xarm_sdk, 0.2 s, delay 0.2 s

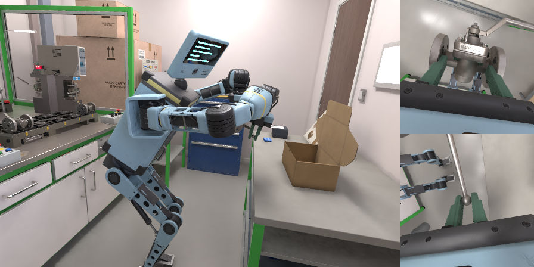R 511 -117 196, -18 17 -97, 98 -1 -18, 17. L 426 75 246, -1 1 -100, 0 -100 -1, 73. Base. Camera 422 -1197 485, -14 95 -26, 99 16 6
right.set_servo_cartesian([510.9, -117.0, 196.0, -169.3, -9.7, 87.7])
right.set_gripper_position(132)
left.set_servo_cartesian([426.4, 74.6, 245.5, -179.6, 0.6, -0.2])
left.set_gripper_position(567)
base.move(0.0, 0.0, 0.0)

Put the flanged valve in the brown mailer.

right.set_servo_cartesian([510.0, -118.1, 195.2, -169.6, -9.7, 87.8])
right.set_gripper_position(56)
left.set_servo_cartesian([425.2, 74.1, 254.3, -180.3, 0.1, -0.1])
left.set_gripper_position(848)
base.move(40.2, 0.0, 0.0)
